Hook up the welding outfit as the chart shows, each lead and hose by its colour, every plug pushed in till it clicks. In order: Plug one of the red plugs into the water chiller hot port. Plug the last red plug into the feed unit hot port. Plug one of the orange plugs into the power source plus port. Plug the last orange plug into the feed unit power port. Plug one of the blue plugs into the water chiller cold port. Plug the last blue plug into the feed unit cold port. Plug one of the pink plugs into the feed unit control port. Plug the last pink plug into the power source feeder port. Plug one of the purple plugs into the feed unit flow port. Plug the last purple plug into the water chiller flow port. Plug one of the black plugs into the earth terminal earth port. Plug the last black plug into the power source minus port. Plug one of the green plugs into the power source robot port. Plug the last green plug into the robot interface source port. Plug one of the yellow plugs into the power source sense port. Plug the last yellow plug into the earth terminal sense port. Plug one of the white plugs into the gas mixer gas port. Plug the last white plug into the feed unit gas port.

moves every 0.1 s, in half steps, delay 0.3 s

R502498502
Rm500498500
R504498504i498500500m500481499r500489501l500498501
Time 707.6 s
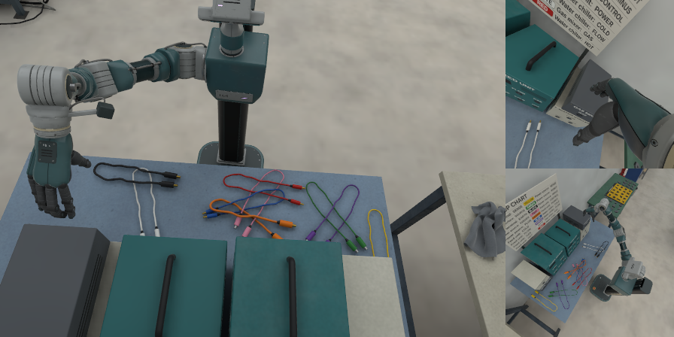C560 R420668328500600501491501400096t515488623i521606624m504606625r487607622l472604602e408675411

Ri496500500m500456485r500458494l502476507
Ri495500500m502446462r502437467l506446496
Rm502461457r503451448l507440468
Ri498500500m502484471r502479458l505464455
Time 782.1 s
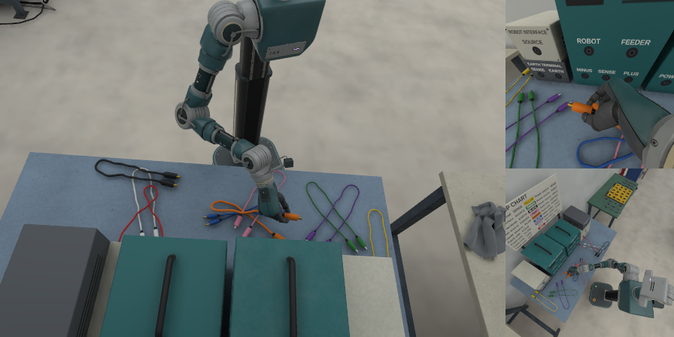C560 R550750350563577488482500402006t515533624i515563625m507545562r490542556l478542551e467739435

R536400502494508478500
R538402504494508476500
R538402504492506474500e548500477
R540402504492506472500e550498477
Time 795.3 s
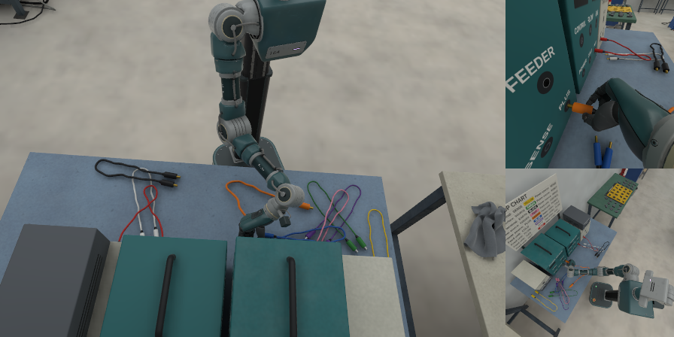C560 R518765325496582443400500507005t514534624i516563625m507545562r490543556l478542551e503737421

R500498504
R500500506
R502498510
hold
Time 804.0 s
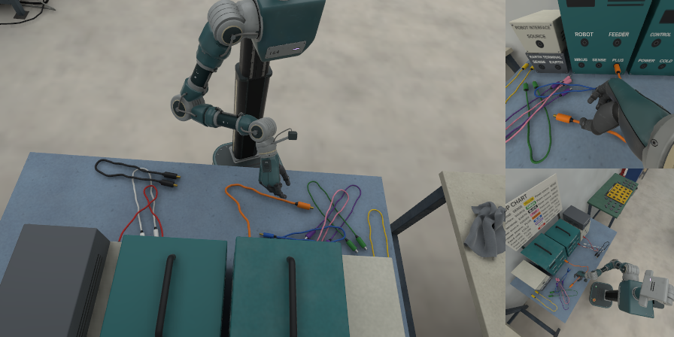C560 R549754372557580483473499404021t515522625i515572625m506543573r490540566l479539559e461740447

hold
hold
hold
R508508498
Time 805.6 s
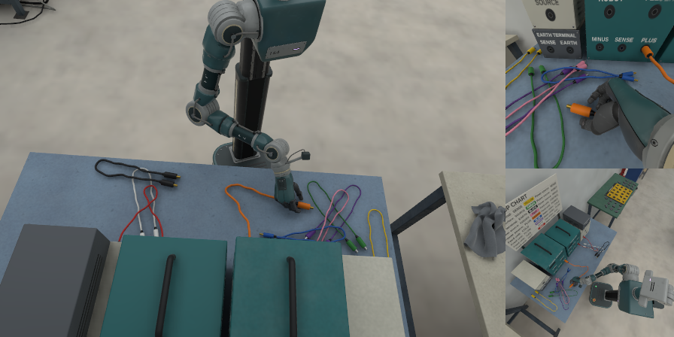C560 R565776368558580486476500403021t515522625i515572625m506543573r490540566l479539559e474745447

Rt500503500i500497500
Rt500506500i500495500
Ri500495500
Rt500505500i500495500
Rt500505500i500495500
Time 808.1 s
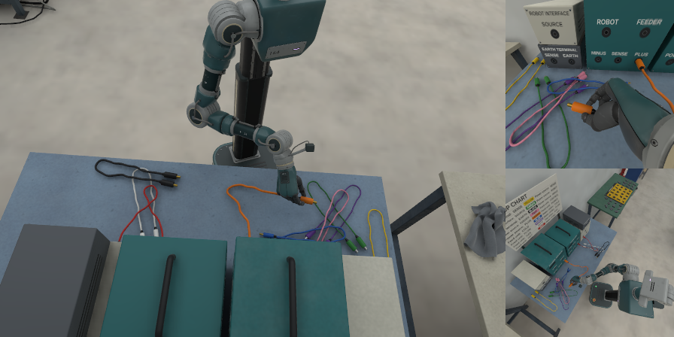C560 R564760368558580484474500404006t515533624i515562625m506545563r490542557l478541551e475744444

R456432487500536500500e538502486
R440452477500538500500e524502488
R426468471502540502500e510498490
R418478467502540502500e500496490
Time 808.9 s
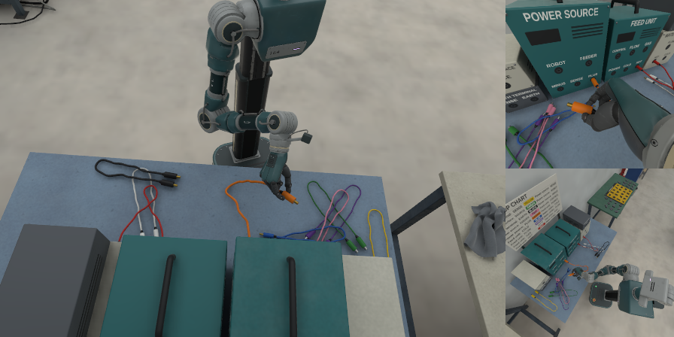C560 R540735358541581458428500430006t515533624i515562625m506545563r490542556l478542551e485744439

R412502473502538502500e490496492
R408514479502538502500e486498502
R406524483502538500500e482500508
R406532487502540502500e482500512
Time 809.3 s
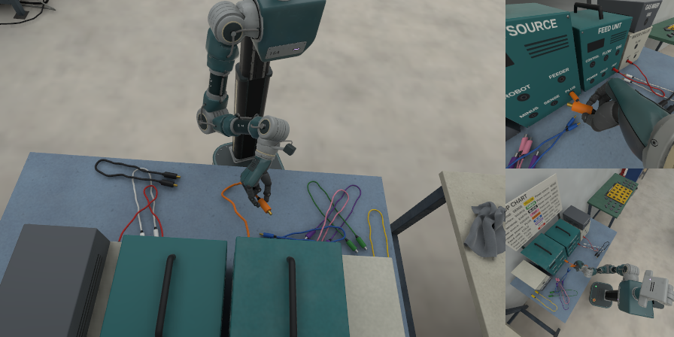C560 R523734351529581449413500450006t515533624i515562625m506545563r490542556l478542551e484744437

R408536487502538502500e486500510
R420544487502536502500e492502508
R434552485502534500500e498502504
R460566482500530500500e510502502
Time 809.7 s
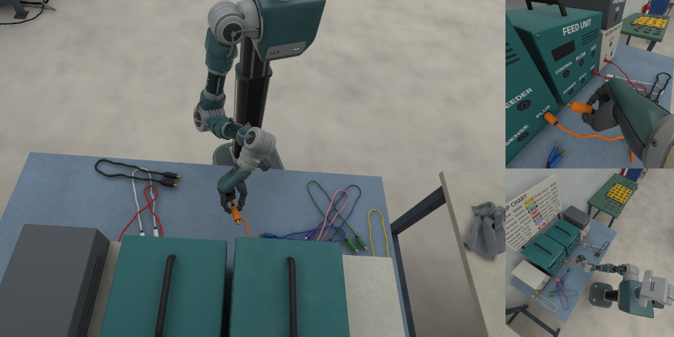C560 R500740346512582444402500479006t515533624i515562625m506545563r490542556l478542551e480744438

R482574478500524502500
R498566472500516502500
R502550466500510500500
R502534462
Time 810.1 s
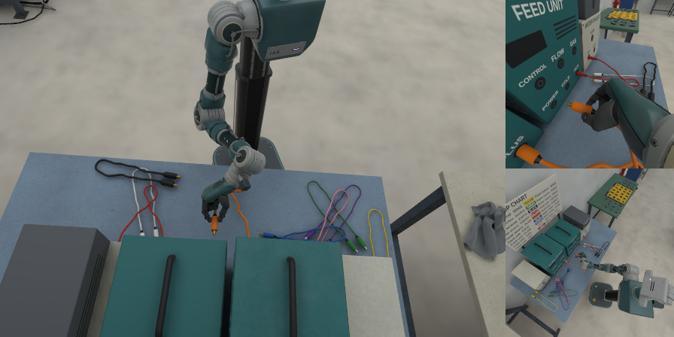C560 R489754342499583444400500501006t516533624i515562625m506545563r490542556l478542551e482744439

R500524460
R500514464
R500510472
R502504486
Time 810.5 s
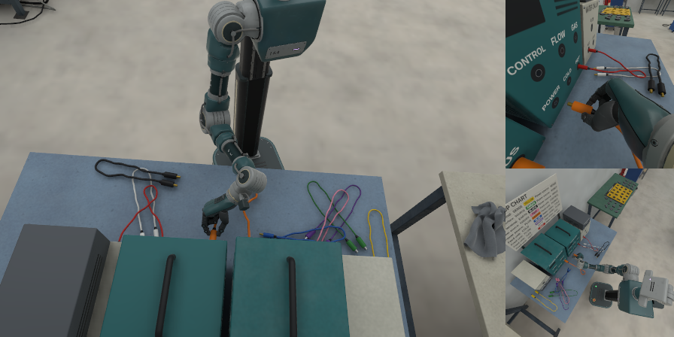C560 R489763334497583444400500506006t516533624i515562625m506545563r490542556l478542551e486743434

hold
hold
hold
R500500502
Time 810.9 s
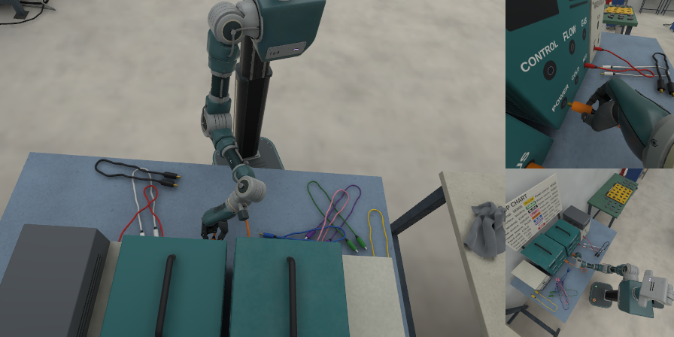C560 R489765329497583444400500506006t516533624i515562625m506545563r490542556l478542551e487742431

hold
hold
hold
hold
Rt502532486i507466483r500501500
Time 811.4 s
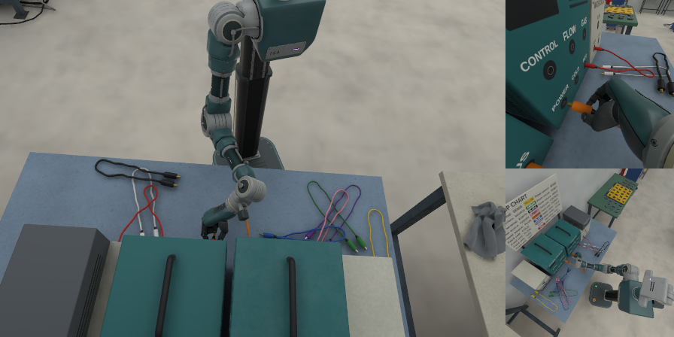C560 R489765330497583444400500506006t516533624i515562625m506545563r490542556l478542551e487742431

hold
hold
hold
hold
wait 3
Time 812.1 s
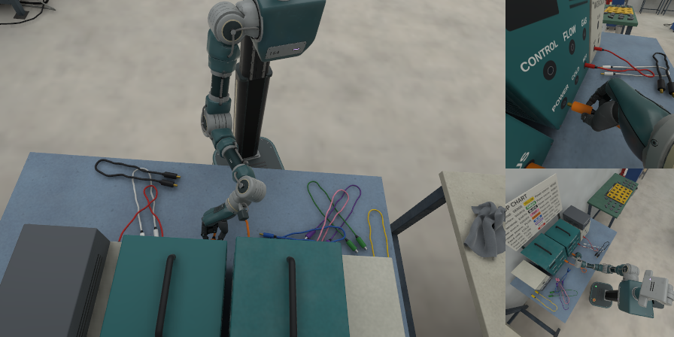C560 R489765330497583444400500506006t516532624i515562625m506545563r490543556l478542551e487742431

hold
hold
hold
Rt501533485
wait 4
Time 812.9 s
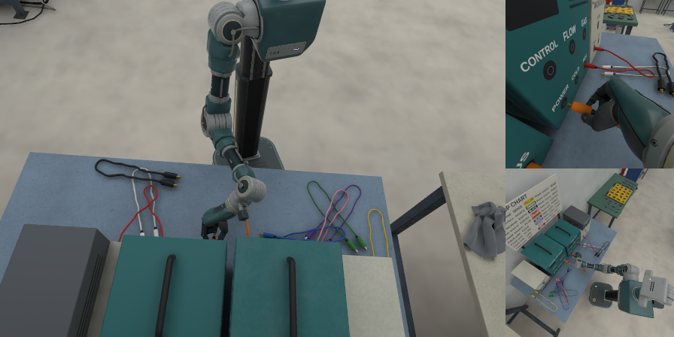C560 R489765330497583444400500506006t515532624i515562625m506545563r490543556l478542551e487742431

hold
hold
hold
hold
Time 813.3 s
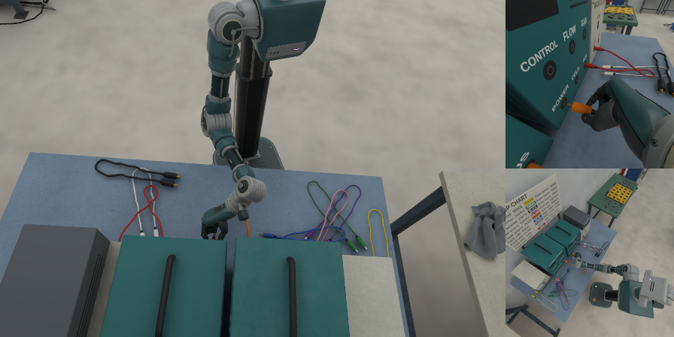C560 R489765330497583444400500506006t515532624i515562625m506545563r490543556l478542551e487742431

hold
hold
hold
hold
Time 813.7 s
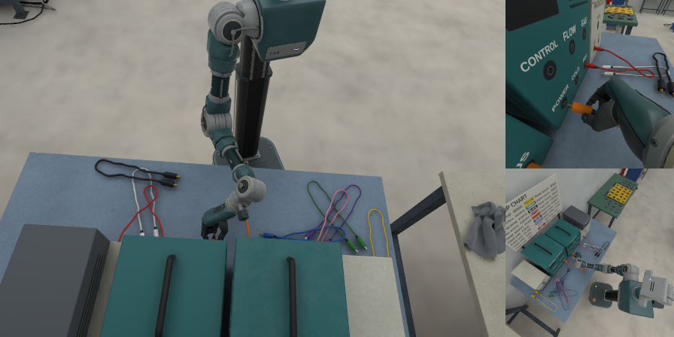C560 R489765330497583444400500506006t514532624i515562625m506545563r490543556l478542551e487742431

hold
hold
hold
hold
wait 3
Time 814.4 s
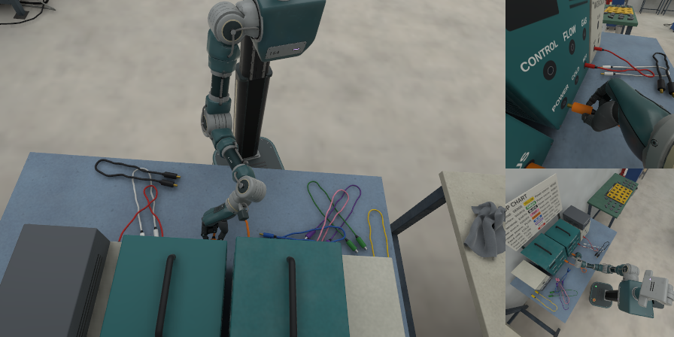C560 R489765330497583444400500506006t514532624i515562625m506545563r490543556l478542551e487742431

Rt504533485
hold
hold
hold
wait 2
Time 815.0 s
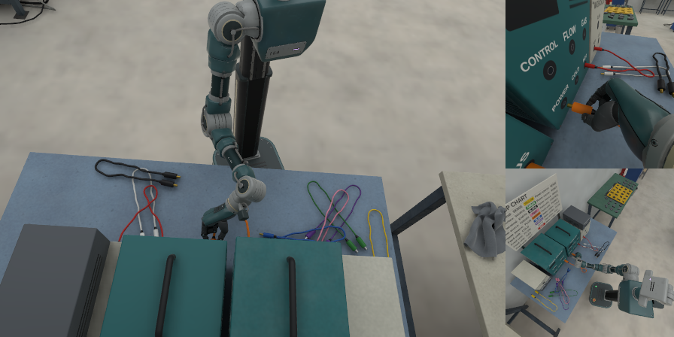C560 R489765330497583444400500506006t515532624i515562625m506545563r490543556l478542551e487742431

hold
hold
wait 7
R500498500
R498498494
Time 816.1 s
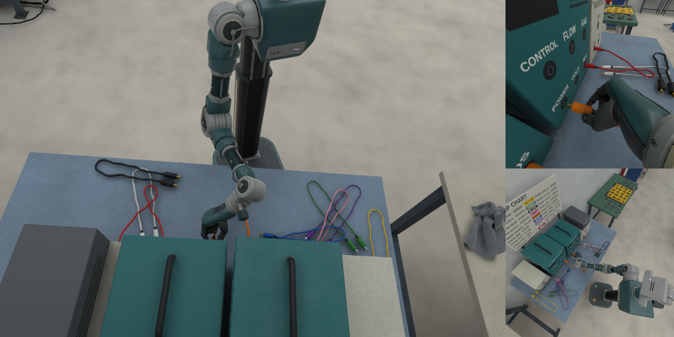C560 R489765330497583444400500506006t515532624i515562625m506545563r490543556l478542551e487742431

R498498492
R498500492
R498500492
R500498492
R500496494
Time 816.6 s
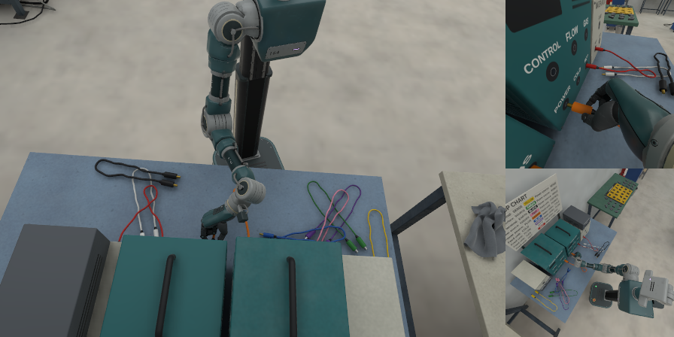C560 R489765328497583444400500506006t515532624i515562625m506545563r490543556l478542551e487742430

R502498498
R500498500
hold
R500498500
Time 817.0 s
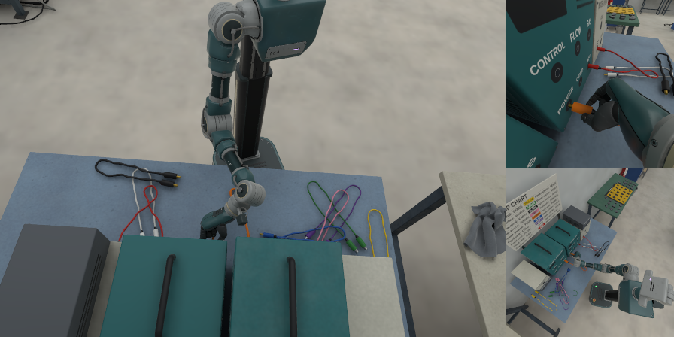C560 R488765326497583444400500506006t514532624i515562625m506545563r490543556l478542551e488741429

hold
hold
R502498498e494496494
R502498496
R502498494
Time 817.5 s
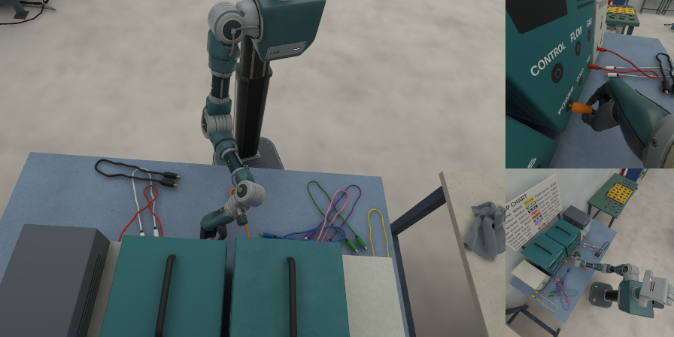C560 R488765326497583444400500506006t514532624i515562625m506545563r490543556l478542551e488741428

R504498492
R504498490
R504498492
R504498490
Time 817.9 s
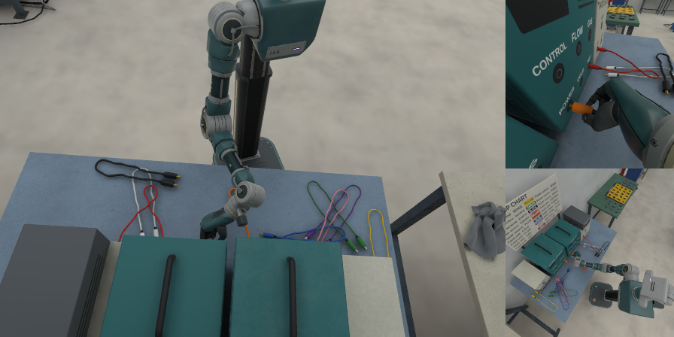C560 R488765325497583444400500506006t514532624i515562625m506545563r490543556l478542551e487740427

R504498488
R504498486t506533485i507467483
R506498486
R506498484
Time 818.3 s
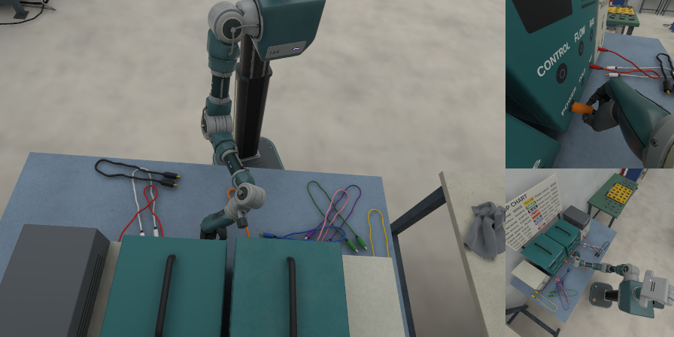C560 R488765324497583445400500506006t512533624i515562625m506545563r490543556l478542551e488740426

R506498484
hold
Rt510533485
hold
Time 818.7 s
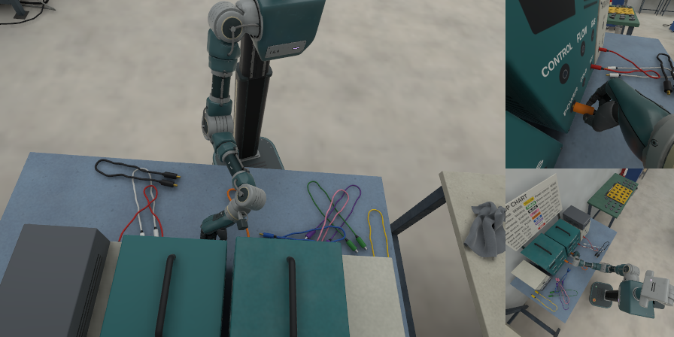C560 R489765323497583445400500506006t511533624i515562625m506545563r490543556l478542551e489739425

hold
R504498500
R502498506t507525490i505475489
R502498506t502509498i502491498
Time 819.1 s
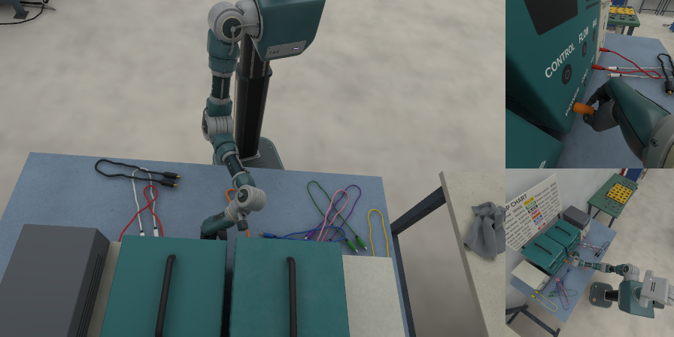C560 R489765323497583445400500506006t512533624i515562625m506545563r490543556l478542551e489739425

Rt499500500i500501500
Rt499499500i500501500
Rt500499499i500501499
Rt500498499i500501499
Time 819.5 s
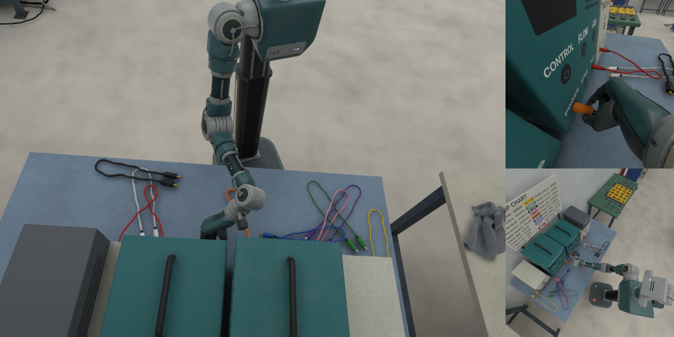C560 R489765323497583444400500506007t513532624i515563626m506545563r490543556l478542551e488740426

R502498504t500493500i500505500m500500502r500499501l500499501
Rt501491500i499509500r500500503l500500503
Rt502493501i500507501m500498507r500499504l500499504
Ri500502500m500498508l501498506
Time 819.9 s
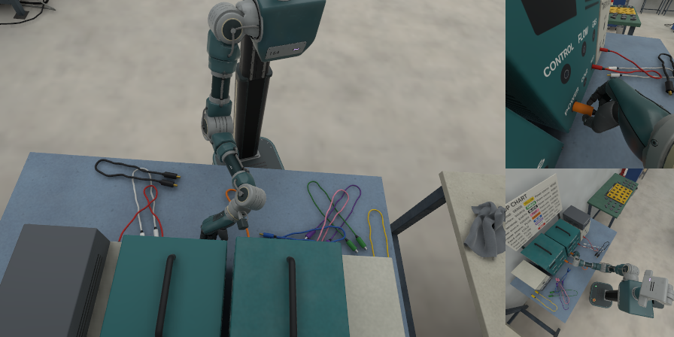C560 R489765323497583444400500505011t512529623i515566625m506545563r490543556l478542551e488740426

R502496504m500499507r500497504l501498504
R502488510t501500500m500501504r500498504l500500502
R502476518m500501502r500498503l500500502
R502466526r500500502
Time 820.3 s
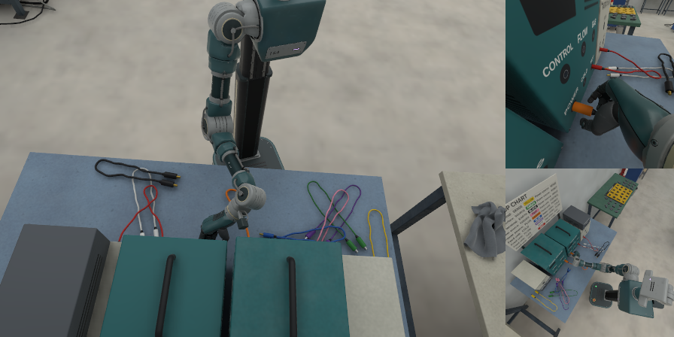C560 R489765323497583444400500506022t514521625i515572625m506543572r490541561l478540557e488740426

R502460532m500500501r500500502
R503458542l501499501
R503460552e484508524
R503460564500498500500e480510532
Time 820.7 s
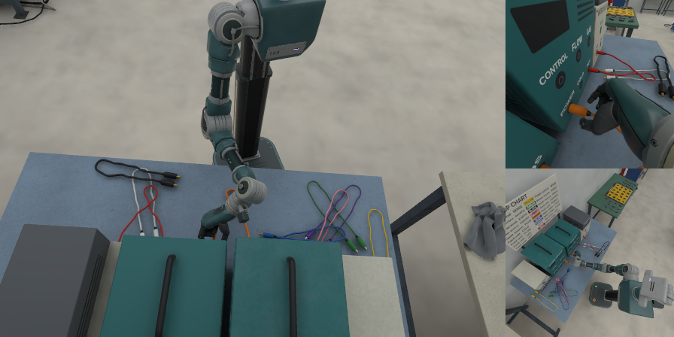C560 R489759327497583444400500505022t515521624i515572625m506543574r490540565l478540559e488741428

R503462574e480514540
R503462580r500501500e483514542
R505464578500498500500
R505470566e500510540
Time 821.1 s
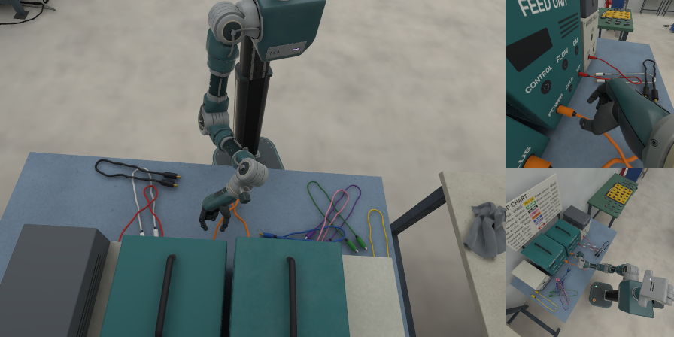C560 R489750341498583444400501505021t515521624i515572625m506543574r490540566l479539560e484743436

R503476552e506508532
R504486530
R502496512
hold
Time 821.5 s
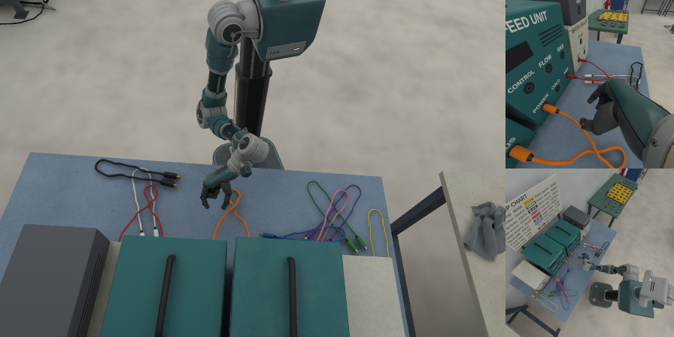C560 R490743355499583444400501504021t515521624i515572625m506543574r490540566l479539560e483746444

hold
hold
Rt500497501i499505501
Rt500487502i499516502
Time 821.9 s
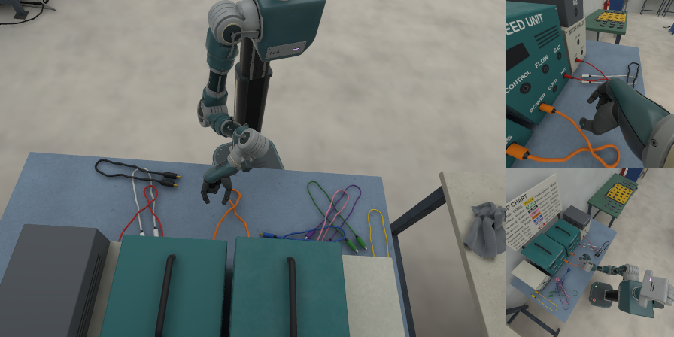C560 R490743356498583444400501504021t515521624i515572625m506543574r490540566l479539560e483746445

Rt500475500i500523500
Rt501472498i501524498
Rt501480497i501517497
hold
R502498504t500497499i500503499
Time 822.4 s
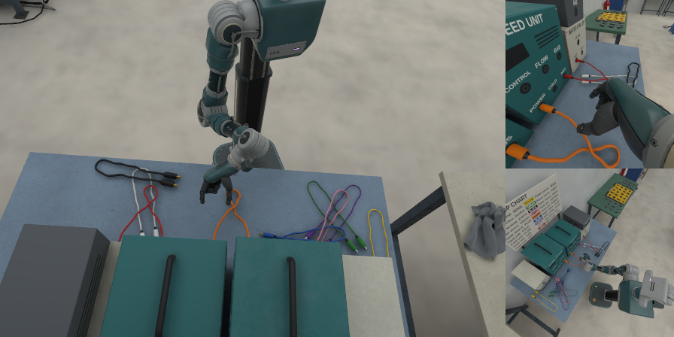C560 R490743356498583444400501504050t515503626i515592627m506543574r490540566l479539560e483746445

hold
R504498502500498502500t500506501i500497501
R516500496502490502500t500507501i500496501
R530502490504480500500t500509501i500493501
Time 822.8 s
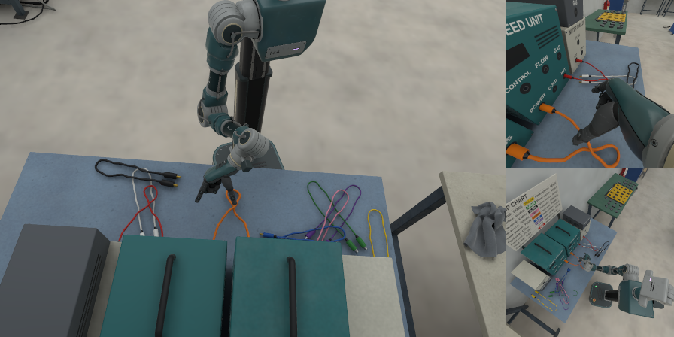C560 R490743356498583444400501504071t515488623i515605624m506543574r490540566l479539560e483746445

R544504487506472500500t500510500i500490500
R552506485508466500500t500511496i500487495
R556506483508462502500t500511489i500487490
R556506483506462502500t500512483i500487483e490494484
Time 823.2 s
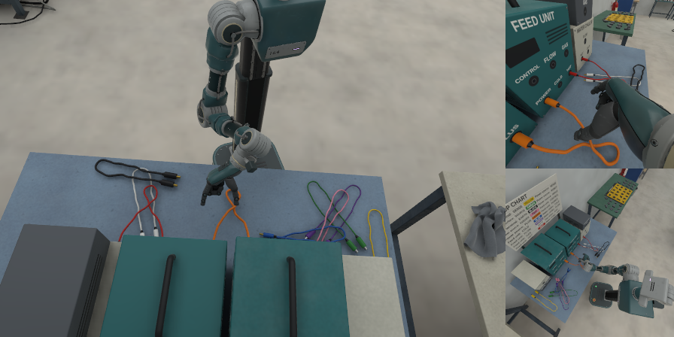C560 R496744354505584447400500491056t516499624i515596625m506543574r490540566l479539560e483746444

R556508483506462502500t500509487i501489488
R554506481506462502500t501511492i502490493
R556506481506462502500t501510498i501490499
R558506481506462504500t501511499i501489500
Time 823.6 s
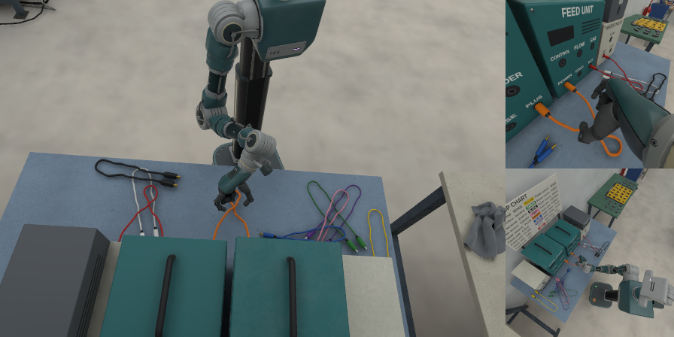C560 R508746350517587454407500464031t516515609i516577609m506543574r490540566l479539560e482745440

R558506481506462504500t501508500i501495500
R556506481506464504500t501506500i501496500
R556506481506464504500t499495499i500497499e496488468
R558506481504462506500t499497499i500494498m500500498r500500499l500500498
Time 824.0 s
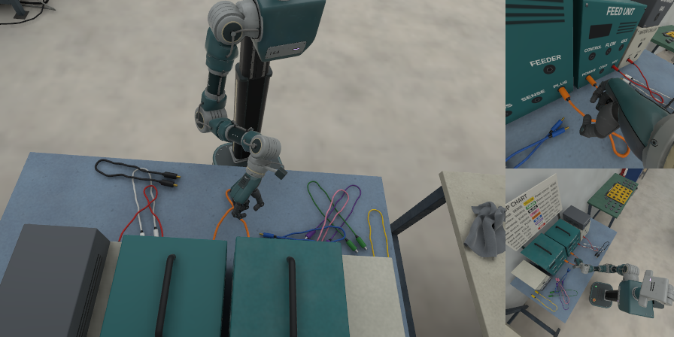C560 R519747346525590463418500443014t517526607i517566608m506543574r490540566l479539560e482744437

R558506481504462506500t500501500i500499500m500501500r500500501l500500499
R558506483504462506500t501503501i500501501m500500501r500500501
R558506483504462506500t501503500m500500501l500500501
R558506481504464506500t500502500
